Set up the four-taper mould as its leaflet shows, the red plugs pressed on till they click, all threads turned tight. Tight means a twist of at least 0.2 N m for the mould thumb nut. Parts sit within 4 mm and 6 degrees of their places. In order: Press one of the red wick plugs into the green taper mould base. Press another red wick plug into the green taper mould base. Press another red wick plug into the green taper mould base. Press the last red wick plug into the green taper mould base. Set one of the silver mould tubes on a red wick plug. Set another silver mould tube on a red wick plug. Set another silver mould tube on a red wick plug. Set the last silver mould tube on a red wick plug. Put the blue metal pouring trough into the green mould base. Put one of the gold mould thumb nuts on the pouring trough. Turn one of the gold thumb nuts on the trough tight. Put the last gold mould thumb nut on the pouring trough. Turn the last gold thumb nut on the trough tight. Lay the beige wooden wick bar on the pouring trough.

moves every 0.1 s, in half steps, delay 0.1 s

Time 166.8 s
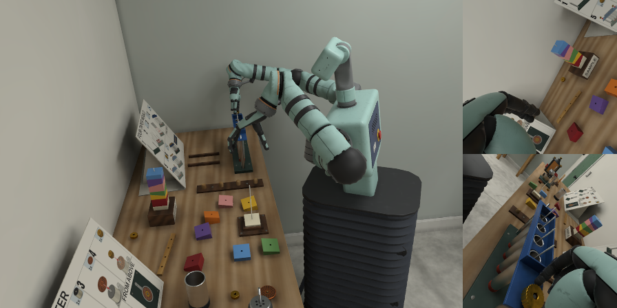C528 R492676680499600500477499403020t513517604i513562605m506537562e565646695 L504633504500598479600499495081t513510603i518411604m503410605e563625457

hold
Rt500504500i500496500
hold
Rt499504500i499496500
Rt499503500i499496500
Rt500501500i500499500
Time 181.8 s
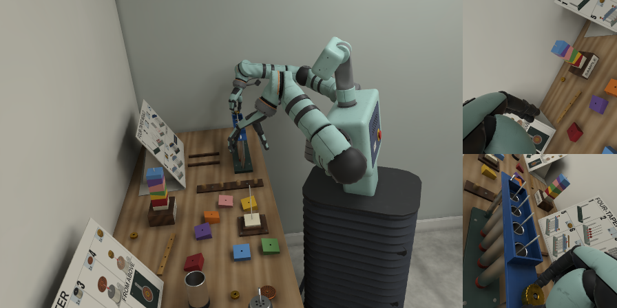C528 R492676680500600501430501429011t512522604i513555605m506536555e577645703 L504633504500598479600499495081t513510603i518411604m503410605e563625457

R503498500499604502500t503510497i502489497
R503498500500604503500m500501499
R503498500502604501500t503509498
R503498500500606500500t503510498i501487496
R504498498500606500500t503513497i502484495
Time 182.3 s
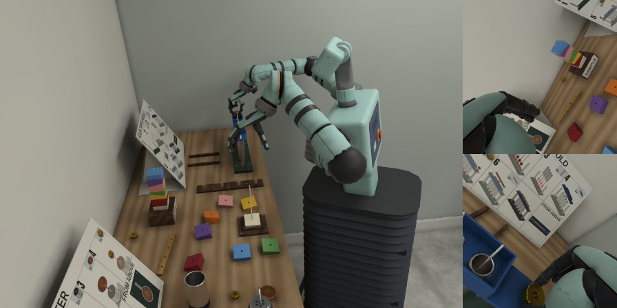C528 R492676680501600500402501518012t512523604i513556605m506538553e583634704 L504633504500598479600499495081t513510603i518411604m503410605e563625457

R504496498502606501500t503514496i502483495
R504496498503606500500i502484495
R503498497501604498500t503512496i502485495e426446429
R503498497501604498500
R504496498503596500500t502510497i502487496
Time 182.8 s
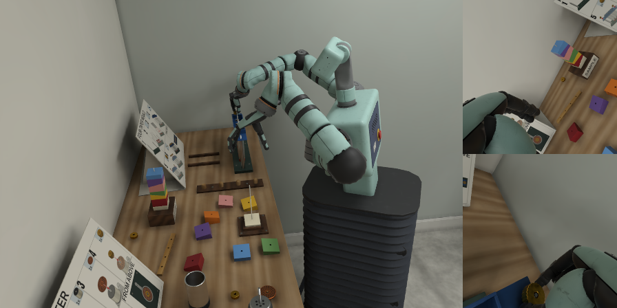C528 R492676680500600499462501592011t513523604i513556605m506538553e568622691 L504633504500598478600499495081t513510603i518411604m503410605e563625457

R501496498503582500500t502512497i502485495
R501496498501560498500t501513497i502483495
R504496498501540498500t502514496
R504496498501524498500e484492470
Ri503484495
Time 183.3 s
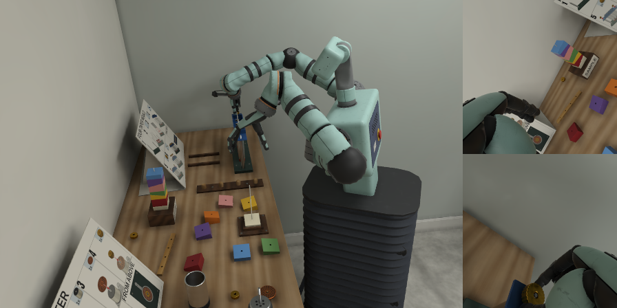C528 R492676680500600500528500596011t513523604i512555605m506538553e556616676 L504633504500598479600499495081t513510603i518411604m503410605e563625457

Rt502513496i503485495
Rt501511497i502486496
Rt501510497i501487496
R501496498500498500500t500505499i500494499
R501496498500494500500t500501500i501500500
R504496498500486500500t500499500i501501500
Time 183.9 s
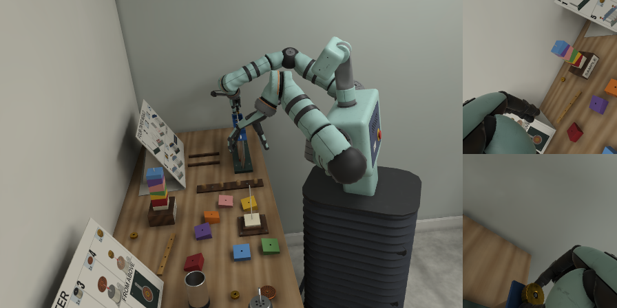C528 R492676680501600500531500595012t513523604i512556605m506538553e555615674 L504633504500598479600499495081t513510603i518411604m503410605e563625457

R504498498499478502500t501498500i501501500
R503498500499464502500t500498500i500501500
R502498501500446500500t500496500i500502500
R503498503500428500500t499496500i500504499m500499504
R503498503500416500500t499496500m500500505
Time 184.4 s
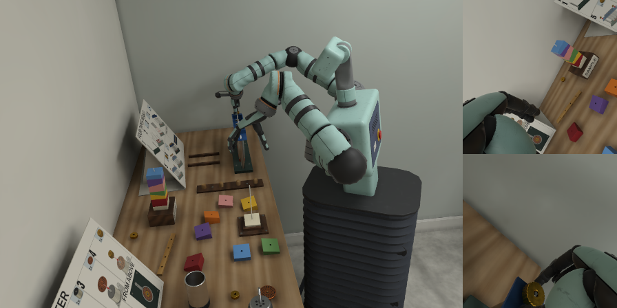C528 R492676680500600500502500600016t514520604i513560606m506538553e560616680 L504633504500598479600499495081t513510603i518411604m503410605e563625457

R504496501500410500500i500502499m500500505
R504498501497408500500m499500505
R503498503497408500500i500499500
R503498503499406502500m500499504
R503498503499406502500
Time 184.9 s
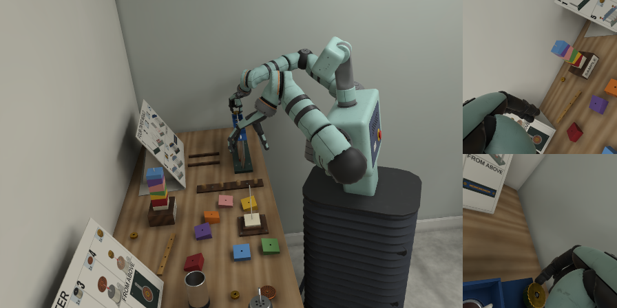C528 R492676679501600500426501568021t513516604i513563605m505537560e576625697 L504633504500598479600499495081t513510603i518411604m503410605e563625457

R503498503499408502500
R503498500497408500500
R503498500497406500500
R502498501497406500500
R500498500497408500500
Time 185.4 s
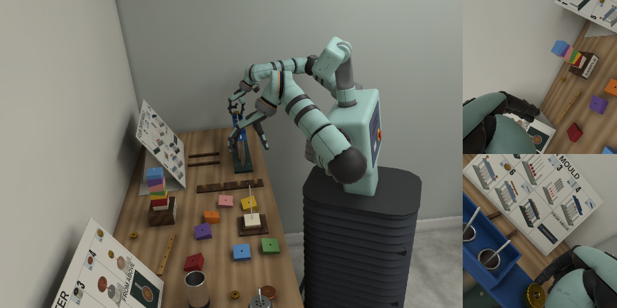C528 R492676680501600501401501485021t513516604i513562605m505536562e585636705 L504633504500598479600499495081t513510603i518411604m503410605e563625457

R500498500497408500500
R500498500500408500500
R501498498500414500500
R503498497500424500500
R503496497500440500500
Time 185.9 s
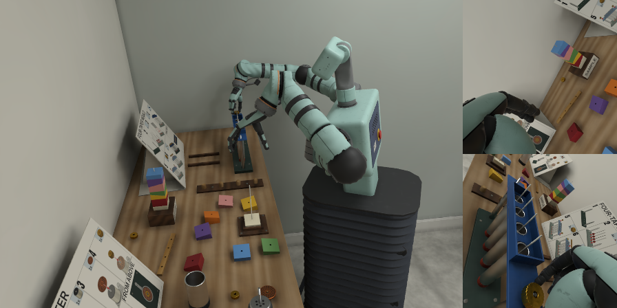C528 R492676680500600500447500415021t513516604i513562605m505536563e573645700 L504633504500598479600499495081t513510603i518411604m503410605e563625457

R504498498500460500500e455512472
R503498500501478498500
R503498500
hold
hold
